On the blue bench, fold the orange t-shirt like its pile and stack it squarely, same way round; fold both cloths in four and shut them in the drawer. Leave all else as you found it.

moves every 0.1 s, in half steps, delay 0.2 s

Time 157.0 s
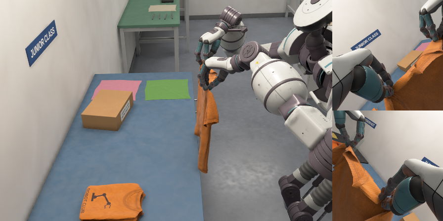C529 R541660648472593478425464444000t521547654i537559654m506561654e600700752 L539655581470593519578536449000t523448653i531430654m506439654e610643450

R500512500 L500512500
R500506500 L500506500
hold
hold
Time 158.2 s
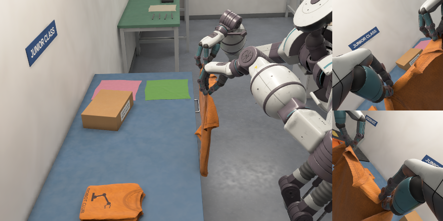C529 R540664648472594479425465444000t521547654i537559654m506561654e602701752 L539660581471594519578534448000t523448653i531430654m506439654e611645450

hold
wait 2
R500502500 L500502500
R500512500502500498500 L500512500e502498502
R500526500502502498500e512514500 L500526500498498498500e502500500
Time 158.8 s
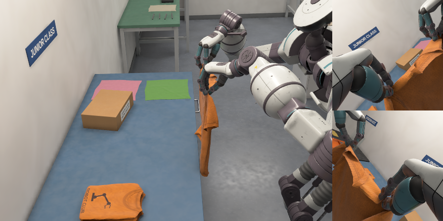C529 R540664648472594479425465444000t521547654i537559654m506561654e602701752 L539660581471594519578534448000t523448653i531430654m506439654e611645450

R498542500502504498500e520524500 L500540500498496498500
R498556500502504498500 L498554500498496496500
R496556500504504496500 L494558500498494496500
R492556500504504496500 L490558500496494494500
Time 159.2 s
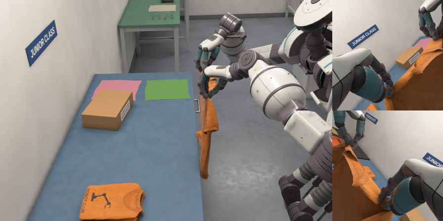C529 R540671648474594481423467445000t521547654i537559654m506561654e606706752 L539666581472594518580533449000t523448653i531430654m506439654e611647449

R478550498504504496500 L478552500496492494500
R466544500504504494500 L464544502496490494500
R456534500504504494500 L454536502498490496500
R450528500 L448530502498492496500e468506516
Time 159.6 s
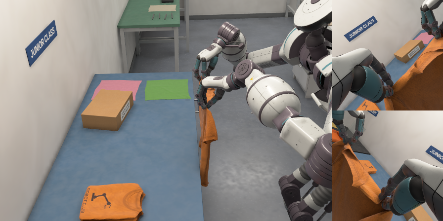C529 R538681648476596483421471446000t521547654i537559654m506562654e609709752 L537677581475596515583529452000t523448653i531430654m506439654e608650451

R448522500502502496500 L444526500498492496500e466502520
R448518500502502496500 L444522500498492496500
R448518500504502498500 L444520500498492496500
R448518500504504498500 L444520500498494496500
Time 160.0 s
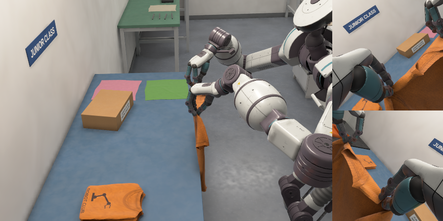C529 R528688648479597486419475447000t521547653i537559654m506562654e606711749 L526684581478597512587525457000t523448653i531430654m506439654e601652455

R446516500502504498500 L444520500498494498500
R446516500502502498500 L444520502496494498500
R448520500502502496500 L444520502496492498500e466502524
R448520500502502496500 L444520502498492498500e468502524
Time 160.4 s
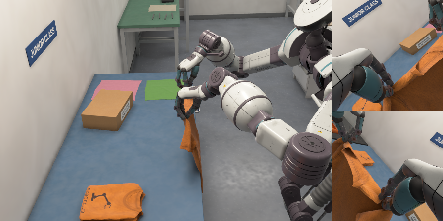C529 R516692648482598489417479449000t521547653i537559654m506562654e599711743 L513689581481598509590521462000t523448653i531430654m506439654e592654461

R448524500502504498500 L446524500498492496500e472506520
R450526500504504498500 L448530500498494496500e472510522
R450526500504504498500 L448530500498494498500
R452532500502504496500 L450534500498494496500
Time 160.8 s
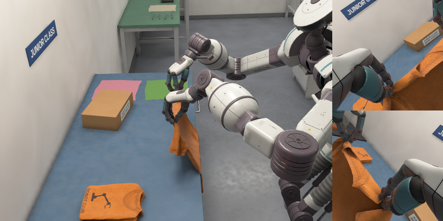C529 R506696649485598490416482449000t521547653i537559654m506562654e596712740 L502693581483598506592518466000t523448653i531430654m506439654e587655465

R452534500502506496500 L452534500500496496500
R454534502502506498500 L452536500500496496500
R454536500502504498500 L454538500498496498500
R454536500502504496500 L454538500498496498500e476508524
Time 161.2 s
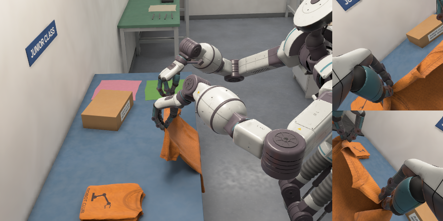C529 R496703649488599492414486452000t521547653i537559654m506562654e592712736 L492700582487599505594514469000t523448653i531430654m506439654e581657470

R454536500502506496500 L454538502498496496500
R456538500502506498500 L454538500498496496500
R456540500504506498500 L456540500500496496500
R456540500504506496500 L456542498500496496500
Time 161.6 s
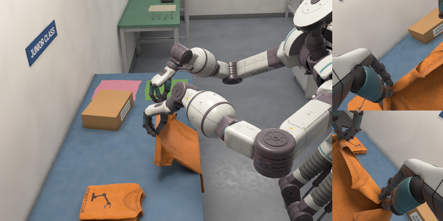C529 R485711649491599494411490455000t521547653i537559654m506562654e587714730 L481709582490599503595510472000t523448653i531430654m506439654e574661477

R456540500 L456542500498496498500
R456540500502504498500 L454540500498496498500
R456538502502506498500 L456540502498496496500e478510530
R456538500502506496500 L456540500498496496500e478508530
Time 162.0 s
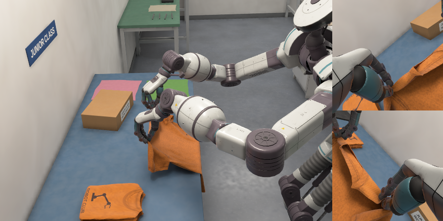C529 R477719649494600496410493458000t521548653i537559654m506562654e585715726 L472717582493600502596507474000t523448653i531430654m506439654e571664481

R456540500502504496500 L456540500498496498500e478512532
R456542500504504496500 L454542498500496498500e478516532
R456536500504506498500 L454538500500496496500
R456538500502506498500 L454540500498496496500
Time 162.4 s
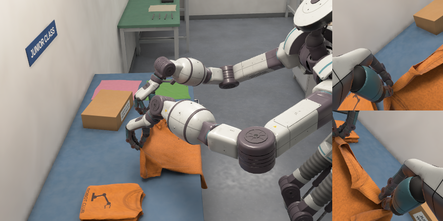C529 R468728649497600498408497461000t521548653i537559654m506562654e581715720 L463725582497600501597503477000t523448653i531430654m506439654e566666488

R454536500502506496500 L454538500498496496500
R454536500502508494500 L454538500498496496500
R454534500504510494500 L452538500498494494500
R454536500504510494500 L452538500498494492500
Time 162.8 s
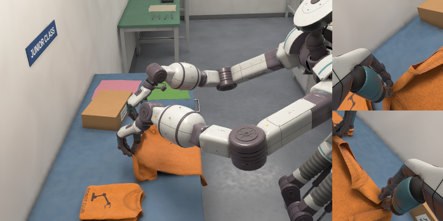C529 R458736650501600499407501464000t521548653i537559654m506562654e576714714 L453734583501600500598499480000t523448653i531430654m506439654e561670496

R454536500504510492500 L452536500498496492500e470508558
R452534500504510492500 L452538500498496492500e470506562
R452534500504510492500 L450536500498496492500
R452534500502510492500 L452536500498496492500
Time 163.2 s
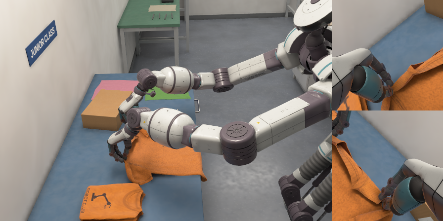C529 R448744650508600501404508472000t521548653i537559654m506562654e568710702 L442743583508600499598492483000t523448653i531430654m506439654e554673511

R452534502504510492500 L452536500498496492500
R454532502504510492500 L452538502498496492500
R458528500504510494500 L454534502498496492500
R464526500504510496500 L460528500496496494500
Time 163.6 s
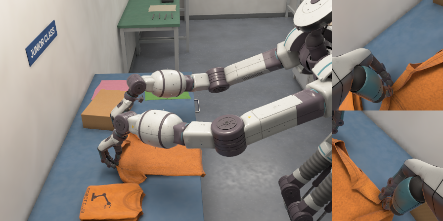C529 R439751650515599502404515478000t521548653i537559654m506562654e562705694 L434750583515599499598485486000t523448653i531430654m506439654e550675523

R472518500502506496500 L470520500496496498500
R480510500502504498500 L480514500498498500500
R490504500
L496502500498500500500
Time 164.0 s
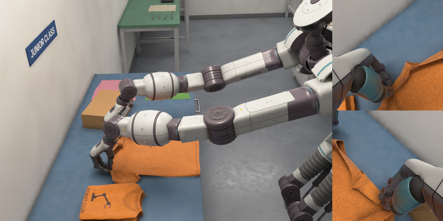C529 R431757650521598502404521484000t521548653i537559654m506562654e555695680 L425756583521598498597479489000t523448653i531430654m506439654e546677547

hold
hold
hold
hold
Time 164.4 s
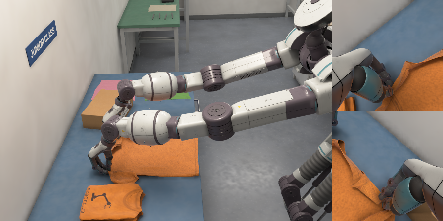C529 R430757650520598503403521485000t521547653i537559654m506562654e555695680 L424757583521598498597479489000t523448653i531430654m506439654e546677549

hold
hold
hold
R498500502500502504500 L498500500500500504500
R496500502498504506500t503521492i492491496m500496497 L496500498500500508500t501482492i499511496m500503497
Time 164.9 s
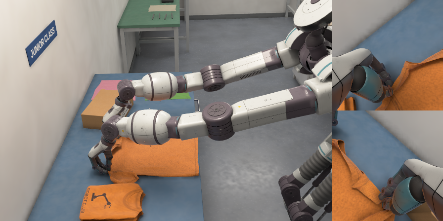C529 R430757650520598503403521485000t521547653i537559654m506562654e555695680 L424757583521598498597479489000t523448653i531430654m506439654e546677549

R496502500498504508500t501505497i493503500m500508499 L496500498502500510500t500499498i499500499m500492500
R496500498498504510500t501489500i495519501m500514500 L496500498502500510500t499516500i499489501m500480502
R496502500498504510500t503484501i499521501m500519501 L496502500502500510500t499520501i499487501m500483501
R496502502500504510500t503482501i498520500m500516501 L498502500502500508500t499521501i500487501m500485500
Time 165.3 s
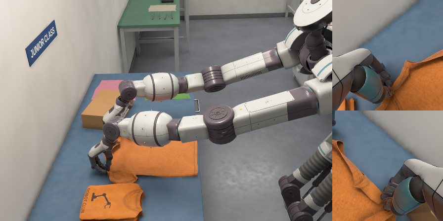C529 R429757650516599502402516487000t518548652i531563655m505567654e556698682 L423757583515599498598485489000t522449652i530429653m506435654e547678544

R496502500500504510500t500491500i499511499m500509500 L496502502502500508500t499510500i500494500
R496502500498504510500t500498500i499503499m500502500 L496500500502500510500t500502500i500499500m500497500
R496502500498504508500 L496500500500500510500
R496500500498504510500i500499500 L498500500500500510500e504498476
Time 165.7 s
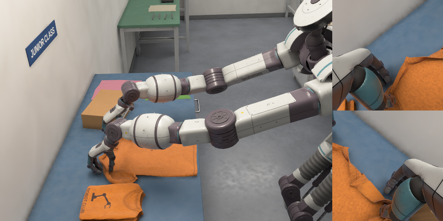C529 R428758650508600501401508491032t521532653i530584654m506584655e559703686 L422757583508600499599492489032t521469653i530416654m506416654e548680537

R496500500500504510500 L496502500502500510500e504496478
R498504502500504508500 L496502498502500508500
hold
R498500500500500502500 L500500500500500502500
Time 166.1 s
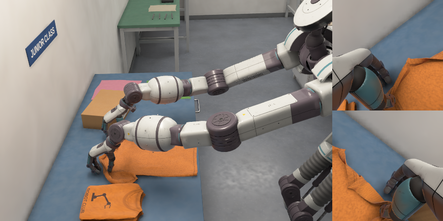C529 R427758650502600500400502493031t522532653i530584654m505583655e561705688 L421757583501600500599499489031t522468653i530417655m506417655e549679534

L500500500
R500500500
R500500500 L498500500
R492500500500500504500 L494500502502500504500
R484498498498500510500 L486498504502500510500
